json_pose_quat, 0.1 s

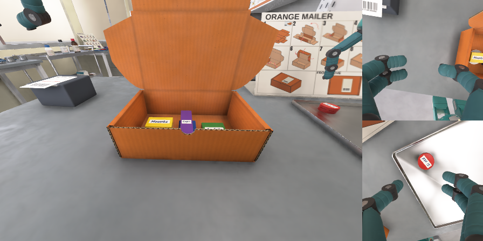R 508 -428 111, -1 0 -100, -49 -87 1, 63, tips 0 -41 146, 12 39 147, -12 39 147. L 417 247 199, 26 3 -97, 1 -100 -3, 45, tips 0 32 130, 12 -30 130, -12 -30 130. Base. Head 0 34. Camera 196 0 188, 82 0 -57, 0 -100 0
{"right": {"position": [0.508, -0.428, 0.111], "rotation": [0.002, 0.967, -0.256, -0.005], "gripper": 0.063, "thumb": [0.000, -0.041, 0.146], "index": [0.012, 0.039, 0.147], "middle": [-0.012, 0.039, 0.147]}, "left": {"position": [0.417, 0.247, 0.199], "rotation": [0.014, -0.991, -0.002, -0.131], "gripper": 0.045, "thumb": [0.000, 0.032, 0.130], "index": [0.012, -0.030, 0.130], "middle": [-0.012, -0.030, 0.130]}, "base": [0.000, 0.000, 0.000], "head": [-0.001, 0.600]}

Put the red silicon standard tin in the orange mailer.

{"right": {"position": [0.512, -0.444, 0.088], "rotation": [0.005, 0.977, -0.214, 0.000]}, "left": {"thumb": [0.000, 0.032, 0.129]}, "head": [0.001, 0.599]}
